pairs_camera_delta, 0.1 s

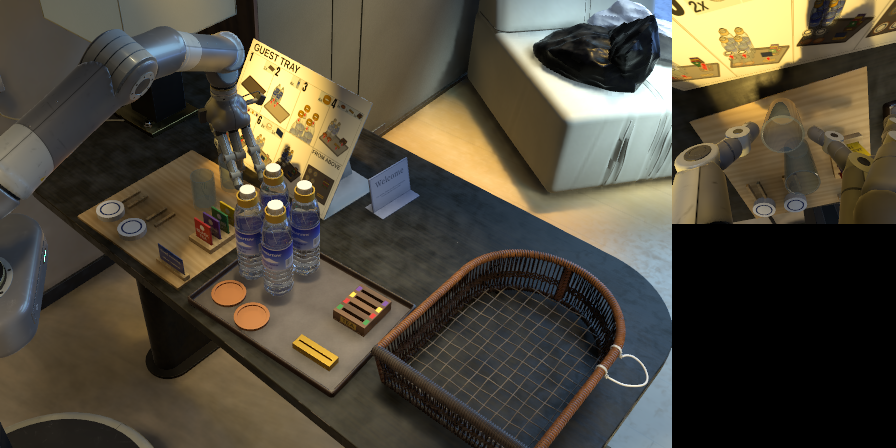R -257 -161 1810, -2 76 65, 49 57 -66, 65, tips 0 -46 176, 30 125 157, 0 43 178, -30 123 158. Base. Camera 1934, 2 -75 -66

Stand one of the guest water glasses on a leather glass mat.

position x=+1 y=+6 z=+5 rotation rx=+0.1 ry=+0.1 rz=-0.1 grip=+1 thumb thumb_x=+0 thumb_y=+0 thumb_z=+0 index index_x=+0 index_y=+0 index_z=-1 middle middle_x=+0 middle_y=+0 middle_z=+0 ring ring_x=+0 ring_y=+2 ring_z=-2 | base forward=+0 left=+0 turn_left=+0.0
